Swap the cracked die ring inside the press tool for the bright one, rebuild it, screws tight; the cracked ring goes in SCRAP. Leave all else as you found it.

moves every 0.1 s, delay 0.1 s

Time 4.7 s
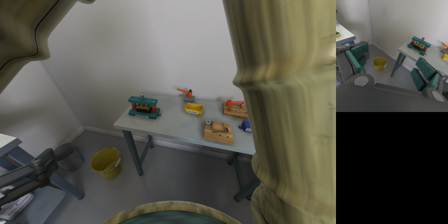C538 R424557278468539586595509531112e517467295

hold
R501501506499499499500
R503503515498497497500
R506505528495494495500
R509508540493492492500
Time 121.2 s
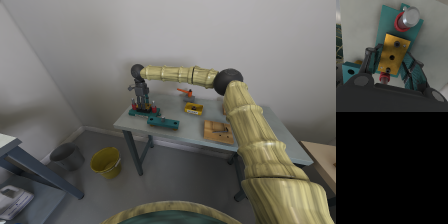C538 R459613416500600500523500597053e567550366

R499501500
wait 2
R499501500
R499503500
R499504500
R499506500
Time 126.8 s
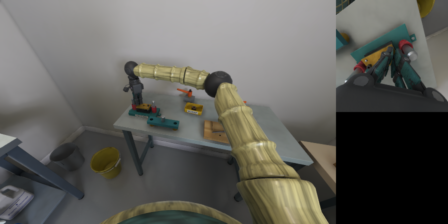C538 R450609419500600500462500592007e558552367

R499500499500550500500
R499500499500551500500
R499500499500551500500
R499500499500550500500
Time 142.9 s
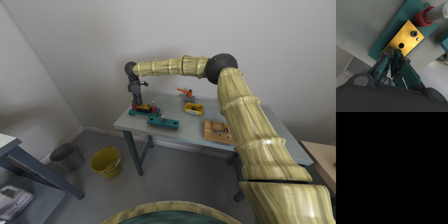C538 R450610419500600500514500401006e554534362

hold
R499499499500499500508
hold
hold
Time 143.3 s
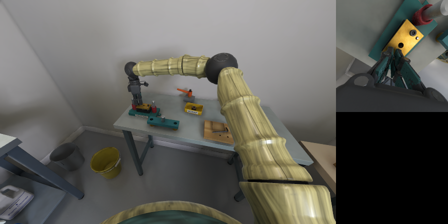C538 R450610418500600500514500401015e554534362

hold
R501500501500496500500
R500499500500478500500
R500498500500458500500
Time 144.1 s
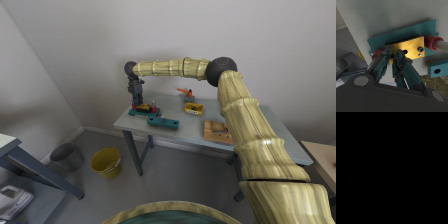C538 R450609419500600501583500444014e556539364

R501500500500448499500
R500500500500449500500e504513504
R500500500500450499500
R500501500500450499500
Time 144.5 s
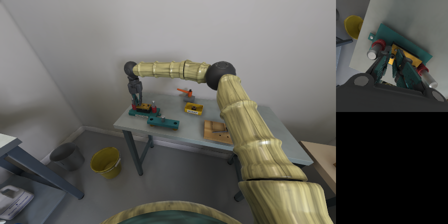C538 R450609418501600501596499529014e557544365

R499500500501450499500
R500499499500450499500
R499500498500450499500
R499501500500450499500
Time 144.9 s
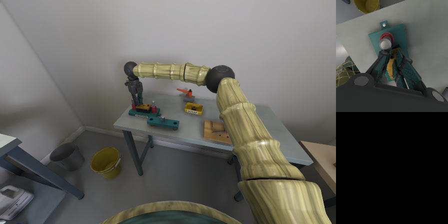C538 R450609418501600502549498587014e558547366

R500500500500450499500
R500499500501450498500e501509502
R500499500501450498500
R500500500500450498500
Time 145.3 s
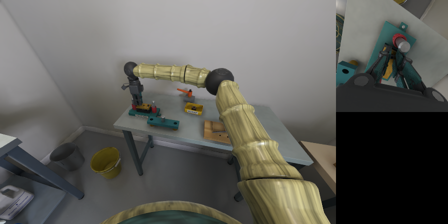C538 R450609418501600503475497597014e558551366

R500500500500450498500
R499500499500450498500
R499500499500450498500
R500501499500450498500
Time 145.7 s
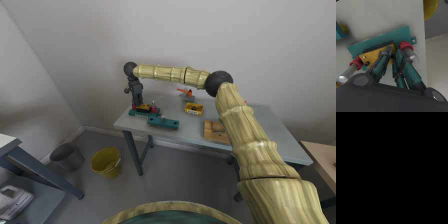C538 R450609418501600504420498560014e559553367

R500501500500450498500
R499501500500450497500e499507501
R499500499500450497500
R500500500500450497500
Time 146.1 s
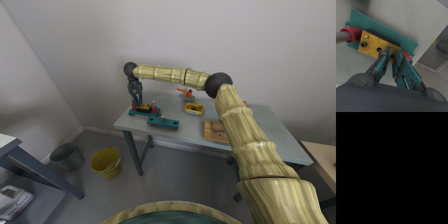C538 R450610418501600505402502479014e559555367

R501500500500453498500
R500500499500471499500
R499500499500490499500
hold
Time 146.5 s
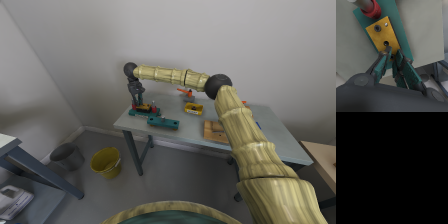C538 R450610418501600505422504438014e559556367

R499500500500500500492
hold
hold
hold
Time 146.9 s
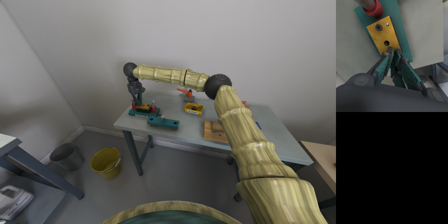C538 R450610418501600505422504438005e559556367

R499499499500504500500
R499499499500522501500
R499499499501540503500e502500500
R499499499501548503500
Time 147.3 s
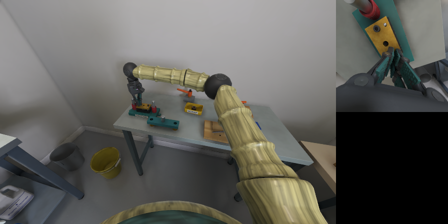C538 R450610418502600505406503465004e559556367

R499499499501551503500
R499499499501551503500
R499499499501551503500
R499499499501551503500
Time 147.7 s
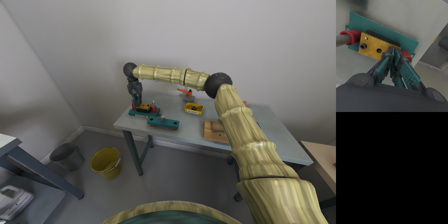C538 R450610418502600505409499541003e559553367

R499499499500550503500
R499499500500550503500e501498499
R499500500501550503500
R499500499501550503500
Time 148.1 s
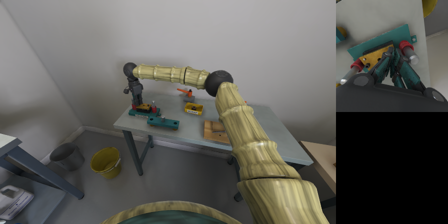C538 R450610418502600505453497588003e558551366

R499500499501551503500
R499500499500550503500
R499500499500550503500
R499500499501550503500e501496499
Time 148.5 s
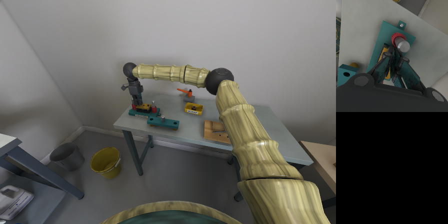C538 R450610418502600505528495596003e558548366

R499500499501550503500
R499500499501551503500
R500502500501550503500
R500502500501545503500
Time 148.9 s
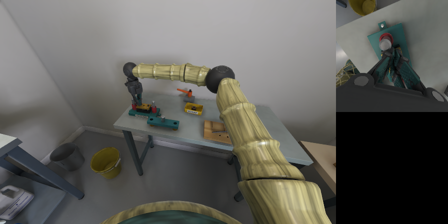C538 R450610418501600505591497541003e558545365

R500502500500527502500
hold
hold
R500500500500500500500
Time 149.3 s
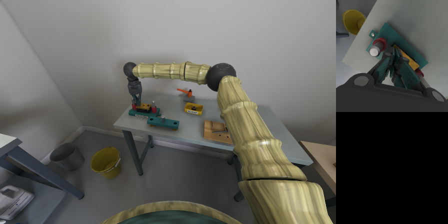C538 R450610418501600505598498518001e558544365

hold
hold
hold
hold
R500500500500500500516
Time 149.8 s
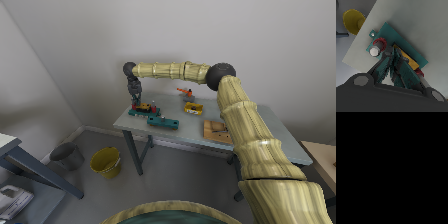C538 R450610418501600505598498518002e558544365

hold
hold
hold
hold
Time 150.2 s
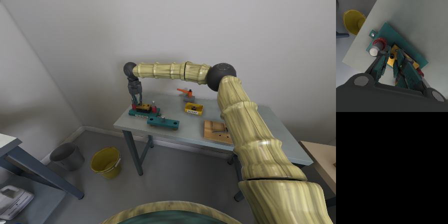C538 R450610418501600505598498518019e558544365

R500499500500493499500
R500499500500483499500
R500499499500477499500
R500498499500475499500
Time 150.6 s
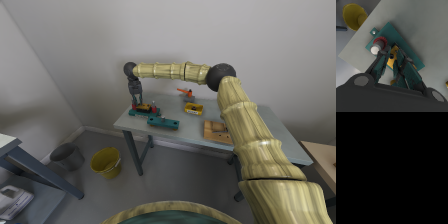C538 R450609418501600505590497542018e558545365

R500500499500482499500
R499503499500492499500
R499505500
R499504500
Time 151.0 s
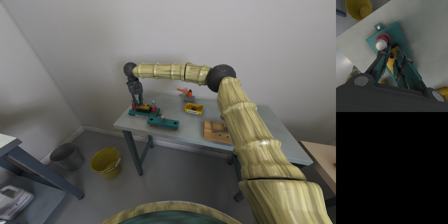C538 R450610418501600505585496553018e558545365

R499505500
R499504500
hold
hold
